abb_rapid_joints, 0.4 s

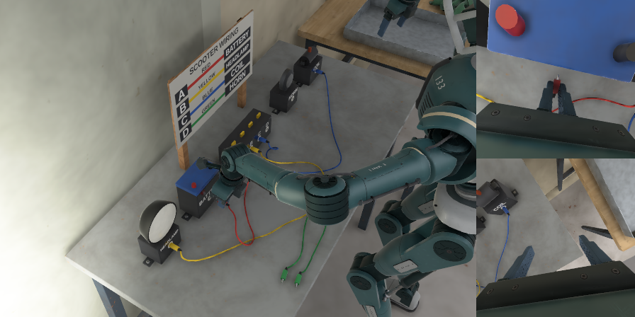R joints 132 88 -118 123 -91 94 -125, 370 -400 221, 20 -8 -98, -36 -93 0, 88. L joints 94 62 -115 85 -91 58 -155, 524 409 45, 21 1 -98, 0 -100 0, 11. Torso joints 425. Base. Camera 38 1103 1133, 36 -58 -73, -85 -53 0
T_ROB_R: MoveAbsJ [131.9,87.9,-117.6,122.8,-91.2,94.3,-125.1], vmax, fine, tool0;
T_ROB_R: g_MoveTo 88.3;
T_ROB_L: MoveAbsJ [94.4,61.8,-115.0,84.9,-91.4,58.2,-155.5], vmax, fine, tool0;
T_ROB_L: g_MoveTo 11.4;
Set_torso [425.3];
Set_base [0.0,0.0,0.0];

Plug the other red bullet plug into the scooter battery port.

T_ROB_L: MoveAbsJ [94.1,61.9,-114.6,83.9,-90.4,57.9,-157.3], vmax, fine, tool0;
T_ROB_L: g_MoveTo 0.3;
